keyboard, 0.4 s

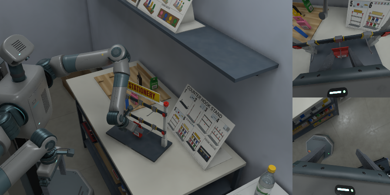R -362 985 722, 0 100 0, -12 0 -99, 128. L -56 1151 1236, 40 76 51, 79 0 -62, 55. Base. Camera 1999, 0 60 80, 100 0 0

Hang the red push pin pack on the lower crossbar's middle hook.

L> d1 f2 w2 z19
